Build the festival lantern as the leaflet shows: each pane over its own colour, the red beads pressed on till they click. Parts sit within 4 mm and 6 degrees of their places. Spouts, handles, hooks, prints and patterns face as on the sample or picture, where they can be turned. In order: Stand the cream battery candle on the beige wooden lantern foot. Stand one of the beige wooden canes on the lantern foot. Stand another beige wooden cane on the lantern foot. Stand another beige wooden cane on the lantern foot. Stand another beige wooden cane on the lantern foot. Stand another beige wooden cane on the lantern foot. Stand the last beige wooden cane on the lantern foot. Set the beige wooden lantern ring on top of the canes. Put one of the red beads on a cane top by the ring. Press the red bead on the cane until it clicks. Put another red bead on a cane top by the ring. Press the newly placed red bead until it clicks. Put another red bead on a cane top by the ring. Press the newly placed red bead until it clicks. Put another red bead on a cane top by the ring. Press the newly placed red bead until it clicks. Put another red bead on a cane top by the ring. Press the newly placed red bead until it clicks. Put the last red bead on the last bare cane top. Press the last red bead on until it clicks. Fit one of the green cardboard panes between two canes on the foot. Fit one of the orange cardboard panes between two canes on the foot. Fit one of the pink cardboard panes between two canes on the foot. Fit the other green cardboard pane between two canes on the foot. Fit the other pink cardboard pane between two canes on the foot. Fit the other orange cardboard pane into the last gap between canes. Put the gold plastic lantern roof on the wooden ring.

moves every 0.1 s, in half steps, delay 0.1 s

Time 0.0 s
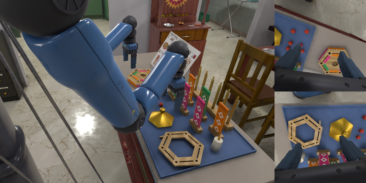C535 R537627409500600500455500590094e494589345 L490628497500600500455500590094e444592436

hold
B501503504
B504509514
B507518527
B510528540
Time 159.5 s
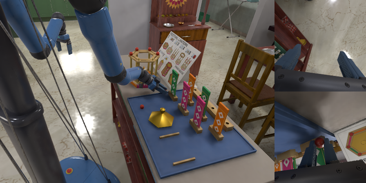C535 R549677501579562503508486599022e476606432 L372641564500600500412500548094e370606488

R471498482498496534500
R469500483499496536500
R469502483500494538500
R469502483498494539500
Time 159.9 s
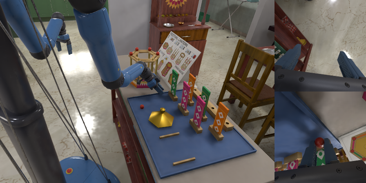C535 R543676497561579504508488599022e474609424 L372641564500600500412500548094e370606488

R467502483498496539500
R467502483498496539500
R469502483498496539500
R469502483498494539500
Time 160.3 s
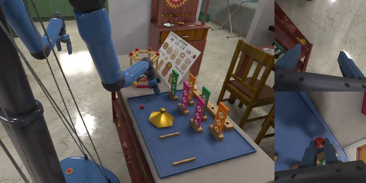C535 R536676493536593505507492599022e475609422 L372641564500600500412500548094e370606488

R469502483498494539500
R469504483498496539500
R469504481498496539500
R467504481498496539500
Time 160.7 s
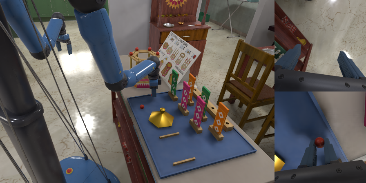C535 R529677489507600505505495600022e479609422 L372641564500600500412500548094e370606488

R465504482497496537500
R465504482497494537500
R465504482498494539500
R465504482498496539500
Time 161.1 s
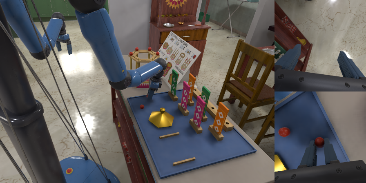C535 R522678486482598503503497600022e483608424 L372641564500600500412500548094e370606488

R467504481499496536500
R472504484500496532500
R479504488500496525500
R485504492499498517500
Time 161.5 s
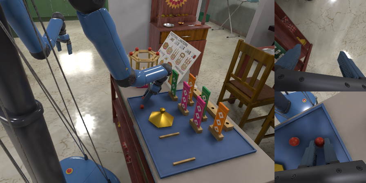C535 R514679482455589501499499600022e488605426 L372641564500600500412500548094e370606488

R490506495499500511500
R492508496499498509500
R494508496498498507500
R497506497
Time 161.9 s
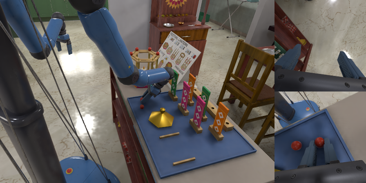C535 R511681480443582499498499600022e491604428 L372641564500600500412500548094e370606488

hold
hold
R500500500500500500515
hold
hold
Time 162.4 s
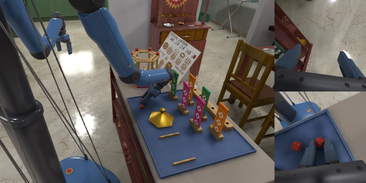C535 R511681480442582499497500600022e492603429 L372641564500600500412500548094e370606488

hold
hold
R500500500501500496500
R500498500501502489500
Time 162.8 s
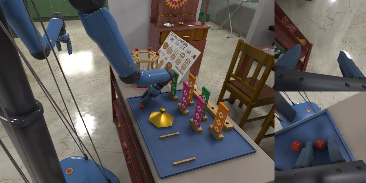C535 R511681480443582499498500600037e492603429 L372641564500600500412500548094e370606488

R500496500500504479500
R499494498499504471500
R499492498500504466500
R500492500501504464500
